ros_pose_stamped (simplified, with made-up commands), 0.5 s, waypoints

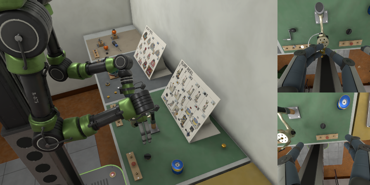R 357 -177 1004, 0 0 -100, -1 -100 0, 110, tips 0 -64 146, 12 63 147, -12 63 147. L 358 -7 997, 1 -1 -100, -18 -98 1, 4, tips 0 11 146, 12 -9 146, -12 -11 147. Base. Camera 217 -796 1725, 18 76 -62, 94 -31 -10
right_pose: {position: {x: 0.3573, y: -0.1766, z: 1.0040}, orientation: {x: -1.000, y: 0.003, z: 0.000, w: 0.001}}
right_gripper: {position: 0.1099}
right_thumb: {thumb_x: 0.0000, thumb_y: -0.0639, thumb_z: 0.1457}
right_index: {index_x: 0.0115, index_y: 0.0630, index_z: 0.1467}
right_middle: {middle_x: -0.0115, middle_y: 0.0631, middle_z: 0.1468}
left_pose: {position: {x: 0.3579, y: -0.0069, z: 0.9972}, orientation: {x: 0.996, y: -0.089, z: 0.003, w: 0.004}}
left_gripper: {position: 0.0037}
left_thumb: {thumb_x: 0.0000, thumb_y: 0.0112, thumb_z: 0.1456}
left_index: {index_x: 0.0115, index_y: -0.0087, index_z: 0.1465}
left_middle: {middle_x: -0.0115, middle_y: -0.0107, middle_z: 0.1467}
base: {forward: 0.0000, left: 0.0000, turn_left: 0.000}

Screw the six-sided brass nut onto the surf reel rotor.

right_pose: {position: {x: 0.3573, y: -0.1765, z: 1.0041}, orientation: {x: -1.000, y: 0.003, z: 0.000, w: 0.001}}
right_gripper: {position: 0.1097}
right_thumb: {thumb_x: 0.0000, thumb_y: -0.0646, thumb_z: 0.1456}
right_index: {index_x: 0.0115, index_y: 0.0631, index_z: 0.1468}
left_pose: {position: {x: 0.3582, y: -0.0071, z: 0.9804}, orientation: {x: 0.996, y: -0.085, z: 0.000, w: 0.000}}
left_gripper: {position: 0.0000}
left_thumb: {thumb_x: 0.0000, thumb_y: 0.0047, thumb_z: 0.1433}
left_index: {index_x: 0.0115, index_y: -0.0046, index_z: 0.1446}
left_middle: {middle_x: -0.0115, middle_y: -0.0046, middle_z: 0.1441}
base: {forward: 0.0001, left: 0.0001, turn_left: 0.000}
